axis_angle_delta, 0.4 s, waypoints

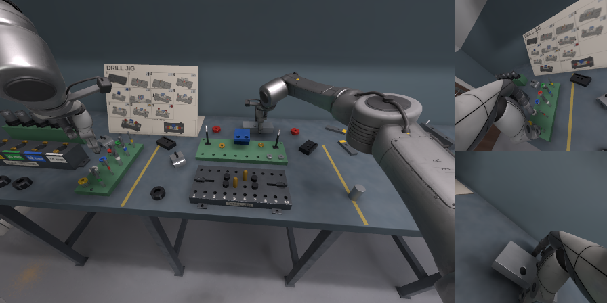R 860 -74 23, 0 0 -100, 100 6 0, 46, tips 12 8 134, 16 94 135, 7 47 80, -11 44 71. L 461 379 192, 0 0 -100, -71 -70 0, 15, tips 15 -28 134, 16 -73 135, 7 -47 80, -11 -43 71. Base. Head 5 40. Camera 140 9 463, 76 7 -65, 9 -100 0

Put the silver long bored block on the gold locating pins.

right position: 0.1 0.0 0.0; rotation: -0.18 -0.98 0.13 0.1; gripper: 4.0; thumb: 0.0 0.4 0.0; index: 0.0 -0.6 0.0; middle: 0.0 0.0 -0.1; ring: 0.0 0.0 0.0
left position: 0.0 0.0 0.0; thumb: 0.0 0.0 0.0; index: 0.0 0.1 0.0; middle: 0.0 0.1 0.0; ring: 0.0 0.0 0.0
base: 0.0 0.0 0.0
